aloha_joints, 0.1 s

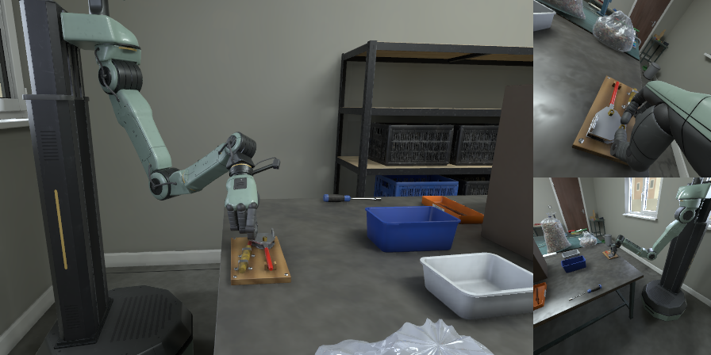R joints 44 25 98 -33 -94 54, 457 -502 29, 10 -10 -99, -28 -96 7, 3, tips 24 40 129, 25 71 130, 9 54 75, -14 52 68. Torso joints 484. Base. Camera 316 -1266 361, 22 95 -22, 97 -22 1
[0.765, 0.432, 1.703, -0.568, -1.639, 0.941, 0.03, 0.024, 0.040, 0.129, 0.025, 0.071, 0.130, 0.009, 0.054, 0.075, -0.014, 0.052, 0.068, 0.484, 0.000, 0.000, 0.000]

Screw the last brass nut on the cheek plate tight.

[0.827, 0.369, 1.791, -0.393, -1.496, 0.620, 0.04, 0.024, 0.039, 0.129, 0.025, 0.072, 0.130, 0.009, 0.053, 0.076, -0.014, 0.052, 0.068, 0.484, 0.000, 0.000, 0.000]
